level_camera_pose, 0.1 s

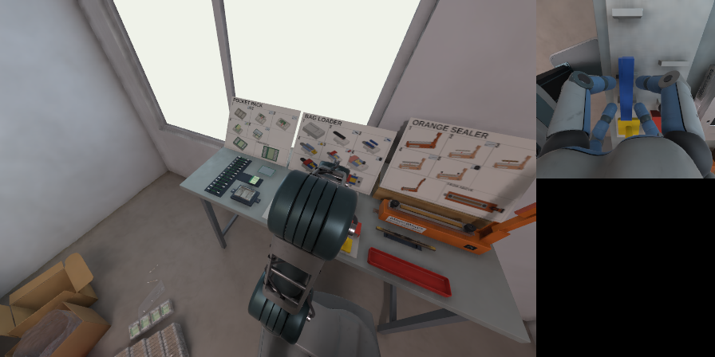R 176 621 349, 0 100 0, 95 0 31, 51, tips 0 -35 158, 36 0 158, 0 35 157, -36 0 157. Base. Camera 1520, 0 71 70, 100 0 0
R544655337500600500595500531051t500500500i500500500m500500500r500500500 B500500500

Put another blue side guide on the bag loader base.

R544657337500600500595500531042t500506500i495500500m500495500r504500500
